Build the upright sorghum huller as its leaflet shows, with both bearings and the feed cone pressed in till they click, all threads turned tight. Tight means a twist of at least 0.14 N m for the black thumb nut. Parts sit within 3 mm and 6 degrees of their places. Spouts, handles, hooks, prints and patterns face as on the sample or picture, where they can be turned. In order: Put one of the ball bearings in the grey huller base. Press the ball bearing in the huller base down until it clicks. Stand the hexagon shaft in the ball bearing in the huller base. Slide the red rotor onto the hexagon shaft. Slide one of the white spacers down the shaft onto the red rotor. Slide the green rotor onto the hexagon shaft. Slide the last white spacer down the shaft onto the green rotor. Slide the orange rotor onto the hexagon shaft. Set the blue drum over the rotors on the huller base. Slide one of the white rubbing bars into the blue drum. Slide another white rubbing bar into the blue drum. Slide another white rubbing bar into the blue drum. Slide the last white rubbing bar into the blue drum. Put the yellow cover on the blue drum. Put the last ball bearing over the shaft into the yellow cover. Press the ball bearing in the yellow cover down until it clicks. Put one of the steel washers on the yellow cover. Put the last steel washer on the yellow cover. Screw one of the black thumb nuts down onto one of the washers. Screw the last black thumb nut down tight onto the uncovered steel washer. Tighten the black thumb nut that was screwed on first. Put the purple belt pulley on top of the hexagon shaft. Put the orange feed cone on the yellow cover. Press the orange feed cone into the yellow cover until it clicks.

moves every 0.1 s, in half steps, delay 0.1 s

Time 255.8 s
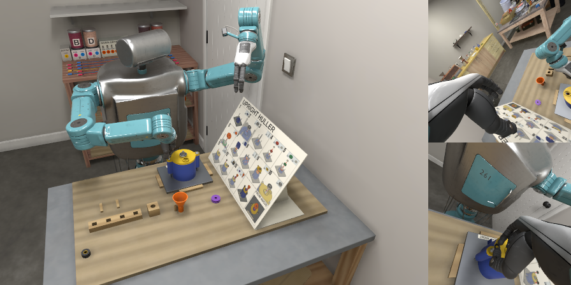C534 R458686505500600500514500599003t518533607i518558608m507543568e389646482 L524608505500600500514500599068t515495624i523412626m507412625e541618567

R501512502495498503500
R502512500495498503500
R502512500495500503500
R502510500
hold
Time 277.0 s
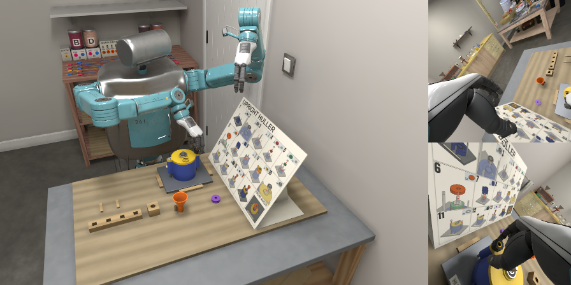C534 R482685517501600499567499426022t515524625i515578626m506544574e406630491 L524608505500600500514500599068t515495624i523412626m507412625e541618567

R514500475e498498500
R546500480i500498500e522496513
R562500498i500501500
R565500513
R549500526
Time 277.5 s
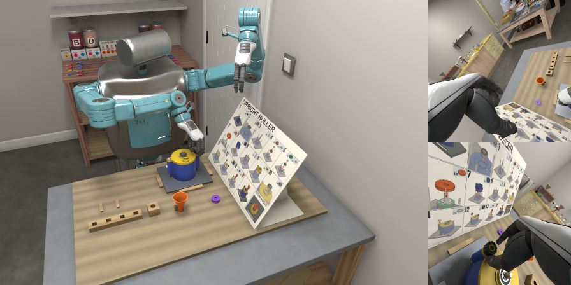C534 R485686512499600500567500426021t513521625i515569625m506544574e407630492 L524608505500600500514500599068t515495624i523412626m507412625e541618567

R528500529t506511499
R488500524t503510499
R455500518t501503500
R436500501t499500500
R435500489t499498500e452490470
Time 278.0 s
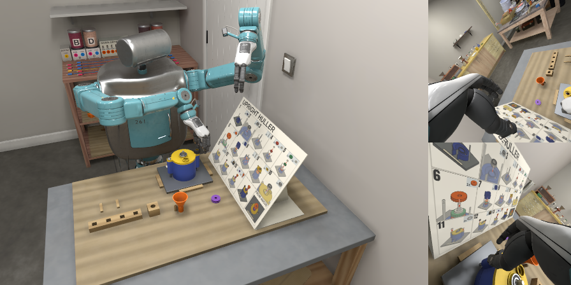C534 R488686519500600499567500426017t516525624i515570625m506544574e411631495 L524608505500600500514500599068t515495624i523412626m507412625e541618567

R451502474
R473502473i501490499
R514500475i501493499
R545500482i500498500
R563500496
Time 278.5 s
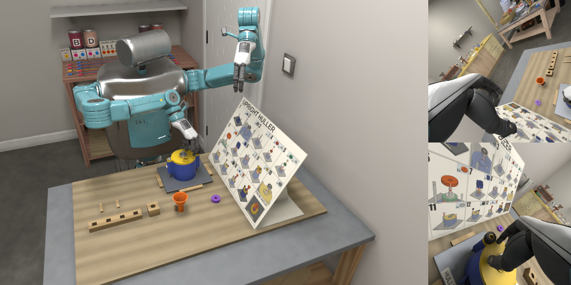C534 R479686513500600500567500426018t515524624i516569625m506544574e403630490 L523608505500600500514500599068t515495624i523412626m507412625e541618567

R565500513i499501500
R549500526
R526500529t505511499
R488500524t503510499e503490505
R455500518t501503500
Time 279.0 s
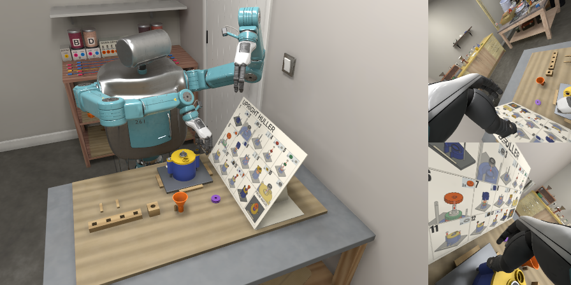C534 R492686517499600500567500426020t515522624i515570625m506544574e413632496 L524608505500600500514500599068t515495624i523412626m507412625e541618567

R436500501t500499500
R435500487
R451502474i500496500
R475502474i501491499
R514500477i501494499
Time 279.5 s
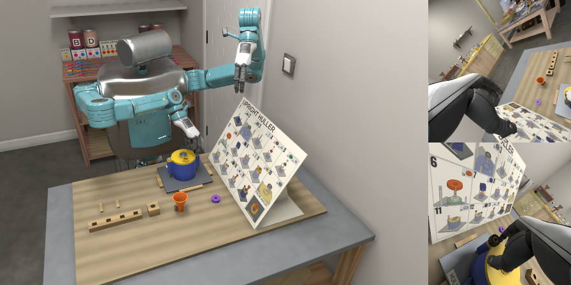C534 R479686516500600500567499426021t516523624i515574626m506544574e404630490 L524608505500600500514500599068t515495624i523412626m507412625e541618567

R545500482i500498500
R563500496i500500501e540500524
R563500511e548498532
R547498525t502503500
R528500529t504511500
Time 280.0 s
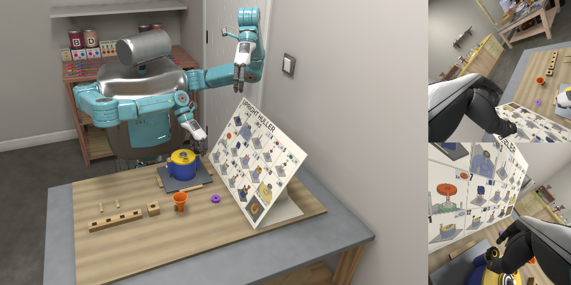C534 R488686514499600500567501426028t512514625i515570626m506544574e409631494 L523608505500600500514500599068t515495624i523412626m507412625e541618567

R490500524t502510499i500500499
R461500520t501503500
R463498510
Rt500498500
hold
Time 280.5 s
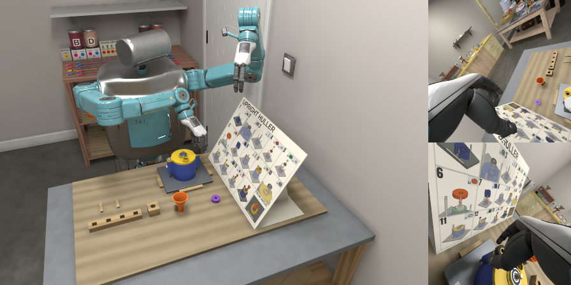C534 R486686519500600499567499426017t516525624i516570625m506544574e411631494 L524608505500600500514500599068t515495624i523412626m507412625e541618567

hold
hold
R471500493
R448500484
R449502472
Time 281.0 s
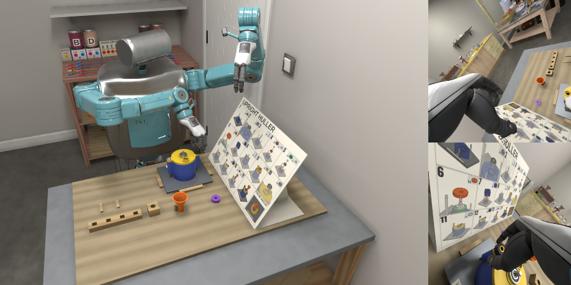C534 R485685519500600500567499426020t516523624i516573625m506544574e409630493 L524608505500600500514500599068t515495624i523412626m507412625e541618567

R471502473i500490499
R514500477i500492499
R545500482i500498500e523498514
R563500496
R563500511i500501500
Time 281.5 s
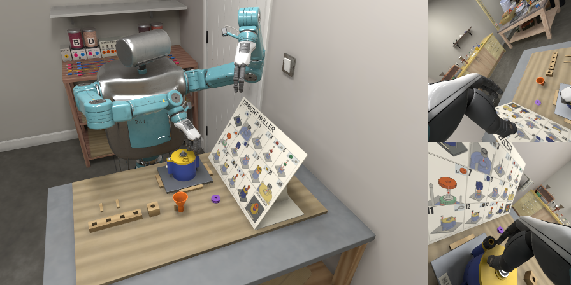C534 R482686513500600500567500426018t516523624i515569625m506544574e405631490 L524608505500600500514500599068t515495624i523412626m507412625e541618567

R542498524i500501500
R514500528t503510499
R482500523t502510499
R462500514t500503500
R453500499
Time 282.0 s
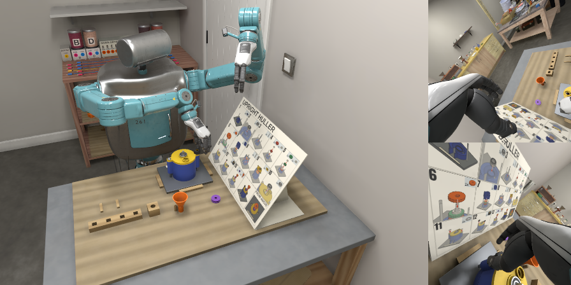C534 R489686518500600500567500426018t516524624i516570625m506544574e412631495 L524608505500600500514500599068t515495624i523412626m507412625e541618567

R454500487t499498500e462492477
R464502477
R481502477t500499500i500493499
R508500481i500494500
R534500487i500498500
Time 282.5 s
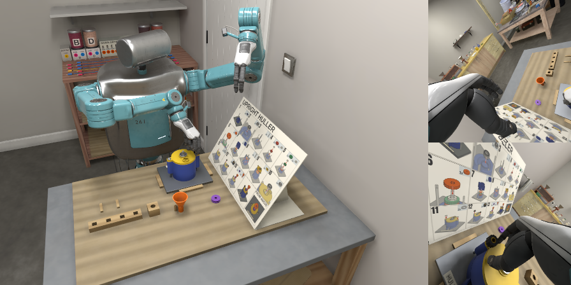C534 R480686515500600499567500426019t515523624i515571625m506544574e404630490 L524608505500600500514500599068t515495624i523412626m507412625e541618567

R547500501
R546500513i500501500
R534498522
R519500523t503506500
R492500519t502507500
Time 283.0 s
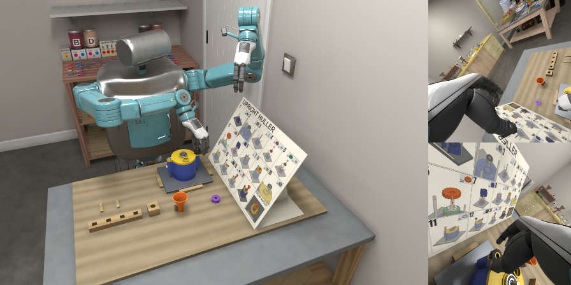C534 R489686516499600500567500426023t514519625i516570625m506544574e411631494 L524608505500600500514500599068t515495624i523412626m507412625e541618567

R466500513t501502500
R453500499e468490480
R454500487t500499500e460490476
R464502477e466494480
R479502475i499493499
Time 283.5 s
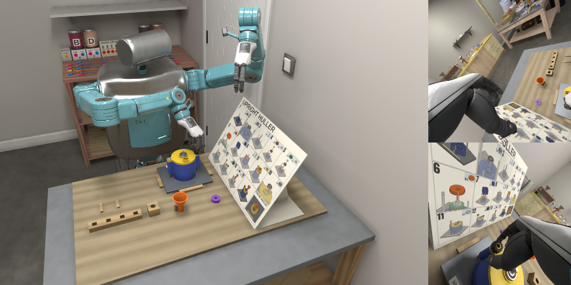C534 R483685517501600499567499426021t516524624i516576626m506544574e407630492 L524608505500600500514500599068t515495624i523412626m507412625e541618567

R507500479i499493499
R534500487i500498500
R547500501
R548500513
R536498523
